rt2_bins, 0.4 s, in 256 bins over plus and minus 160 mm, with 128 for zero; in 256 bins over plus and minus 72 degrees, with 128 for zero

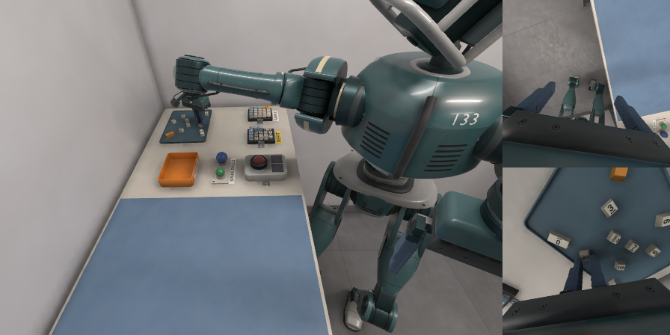R -48 -719 30, -10 2 -99, -3 -100 -2, 14. L 411 68 276, 0 0 -100, 0 -100 0, 110. Base. Camera 633 -68 586, -63 -39 -67, -50 87 -3

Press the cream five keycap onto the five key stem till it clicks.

0 123 155 149 129 129 98 227 128 128 128 128 128 128 0 128 128 128
